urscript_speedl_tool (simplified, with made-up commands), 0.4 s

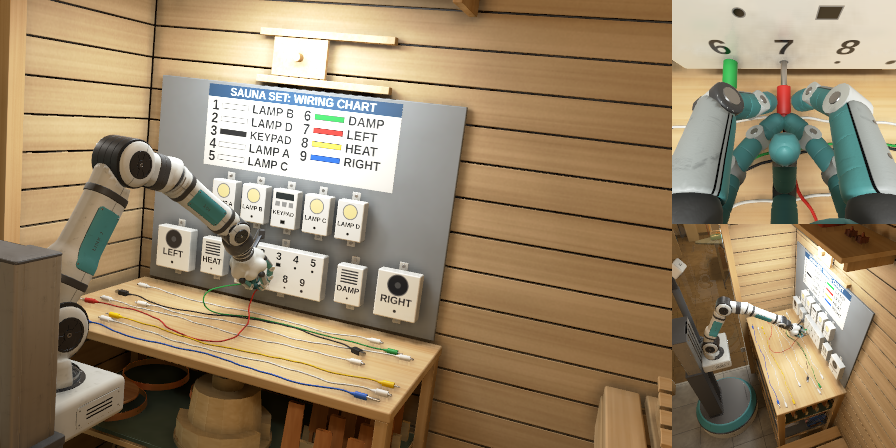R -164 522 1838, 25 74 62, 33 54 -77, 18, tips 0 -24 147, 24 -8 147, 5 4 145, 13 -17 93, -5 -4 145. Base. Camera 609, 2 17 98, 99 -11 0

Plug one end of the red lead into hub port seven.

speedl(in_tool([0.004, -0.004, -0.001, 0.00, 0.00, 0.00]), a=5)
rq_move(227)
set_thumb([0.000, 0.000, 0.000])
set_index([0.000, 0.000, 0.000])
set_middle([0.000, 0.000, 0.000])
set_ring([0.000, 0.000, 0.000])
set_little([0.000, 0.000, 0.000])
set_base([0.000, 0.000, 0.000])
